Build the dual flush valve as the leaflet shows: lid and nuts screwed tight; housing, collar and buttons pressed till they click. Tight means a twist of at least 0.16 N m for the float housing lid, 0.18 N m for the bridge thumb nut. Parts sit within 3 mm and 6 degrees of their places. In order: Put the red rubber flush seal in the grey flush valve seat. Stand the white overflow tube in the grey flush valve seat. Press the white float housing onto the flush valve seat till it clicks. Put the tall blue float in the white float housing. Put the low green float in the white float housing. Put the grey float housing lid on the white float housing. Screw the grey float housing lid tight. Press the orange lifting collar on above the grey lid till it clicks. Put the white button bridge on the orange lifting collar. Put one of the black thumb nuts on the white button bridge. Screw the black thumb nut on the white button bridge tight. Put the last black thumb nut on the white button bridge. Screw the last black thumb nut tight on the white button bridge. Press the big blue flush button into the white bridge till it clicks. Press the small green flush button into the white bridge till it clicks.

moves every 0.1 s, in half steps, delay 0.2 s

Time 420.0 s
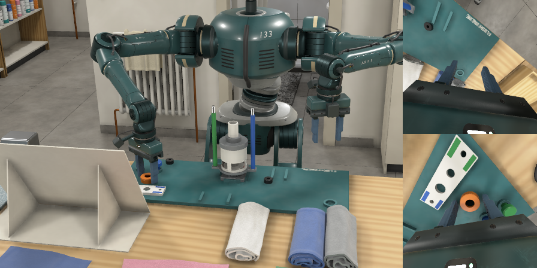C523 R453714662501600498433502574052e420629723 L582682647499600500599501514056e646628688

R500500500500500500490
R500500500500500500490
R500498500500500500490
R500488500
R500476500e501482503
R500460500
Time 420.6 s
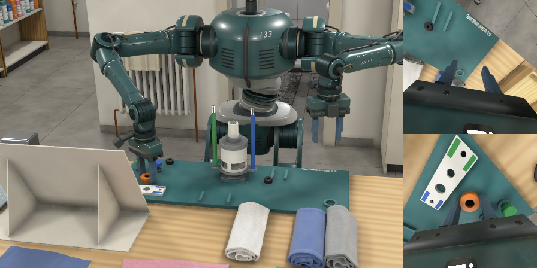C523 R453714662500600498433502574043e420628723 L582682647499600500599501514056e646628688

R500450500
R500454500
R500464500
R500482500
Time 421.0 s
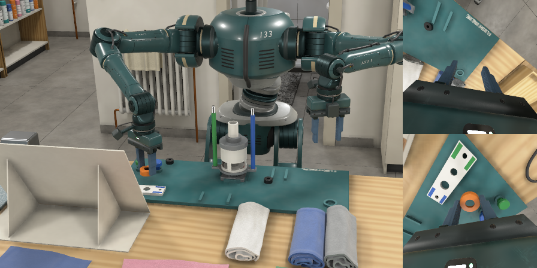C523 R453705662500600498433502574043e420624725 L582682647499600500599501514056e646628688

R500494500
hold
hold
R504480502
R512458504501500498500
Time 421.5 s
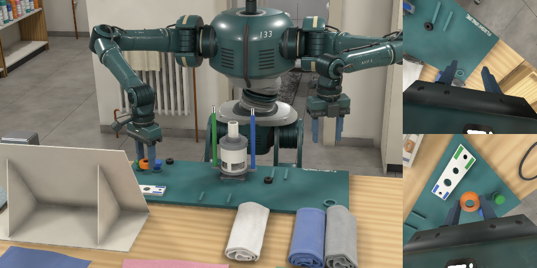C523 R453701662500600498433502574043e419623726 L582682647499600500599501514056e646628688

R531436505
R550428504
R568426495502500501500e529460479
R578432485e543458466
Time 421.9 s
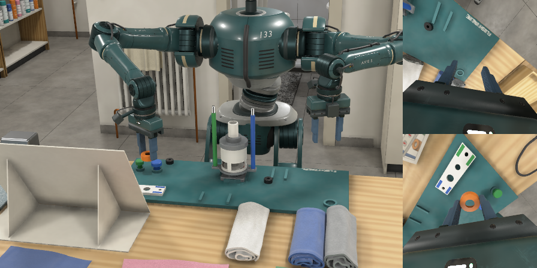C523 R456693663501600498433502574043e420620727 L582682647499600500599501514056e646628688

R585440472e553464456
R588446463e560474450
R590454457e568478448
R590460457
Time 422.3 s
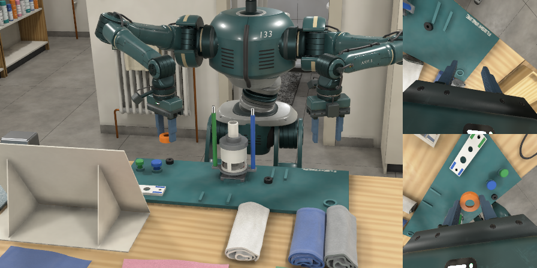C523 R472679660500600499433501574043e428611720 L582682647499600500599501514056e646628688

R596462465
R598466477
R598472502
R594476527e551476489
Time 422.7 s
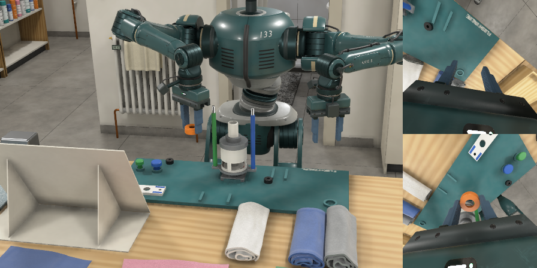C523 R495669651501600500433501574043e447607707 L582682647499600500599501514056e646628688

R581484547e534472500
R564492559
R544502555
R526510541
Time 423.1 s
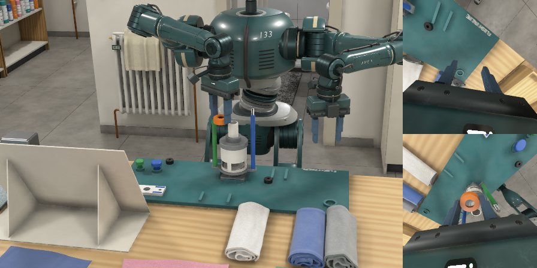C523 R512665656500600499433501574043e455603706 L582682647499600500599501514056e646628688

R514508521
hold
hold
hold
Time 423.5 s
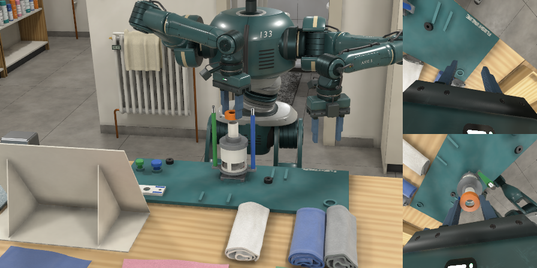C523 R519666665501600499433501574043e456601706 L582682647499600500599501513056e646628688

R499508502
R499516502
R498518499
R498514499
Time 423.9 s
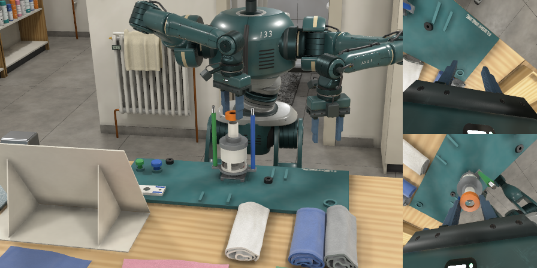C523 R519667665501600499433501574043e456602706 L582682647499600500599501514056e646628688

R500512500
R500510500
R500510500
R500510500
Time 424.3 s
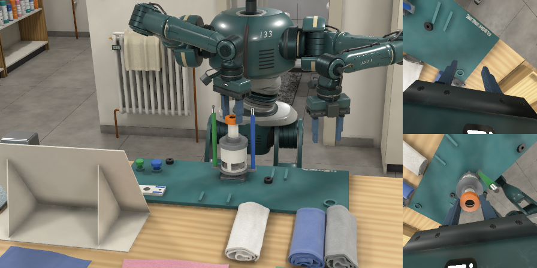C523 R518670665501600500433501574043e455603705 L582682647499600500599501514056e646628688

hold
hold
hold
R500504500
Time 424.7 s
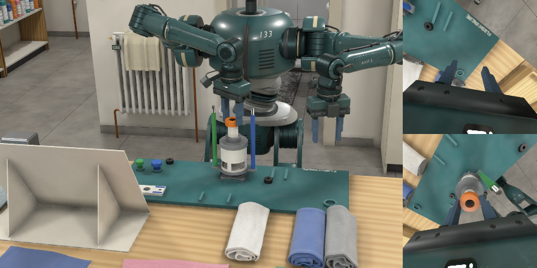C523 R518671665501600499433501574043e455603705 L582682647499600500599501514056e646628688

R500506500
R500508500
R500508500
R500512500
R500516500
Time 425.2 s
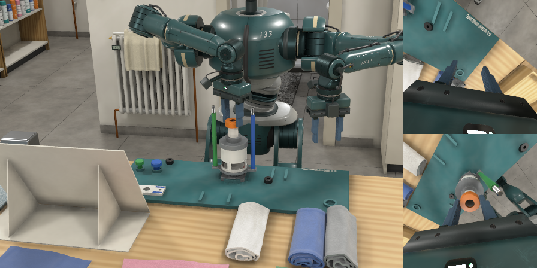C523 R518672665501600500433501574043e455604705 L582682647499600500599501514056e646628688

R500516500
R498516499500500500500
R497508501
R497500501
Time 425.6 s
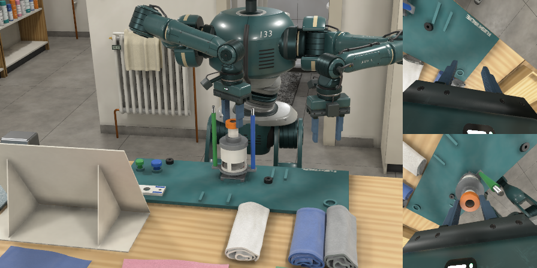C523 R519673665501600499433501574043e456604704 L582682647499600500599501514056e646627688

R498494499
R500488500
R500488500
hold
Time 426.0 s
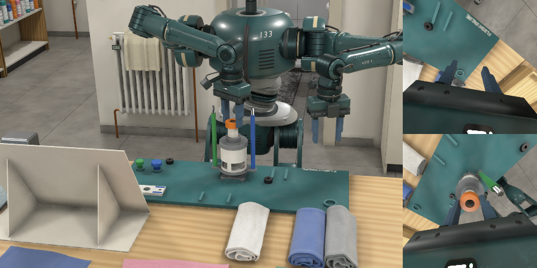C523 R518673665501600499433501574043e455604705 L582682647499600500599501514056e646628688

hold
hold
R500506500
R500510500e504496500
R500510500
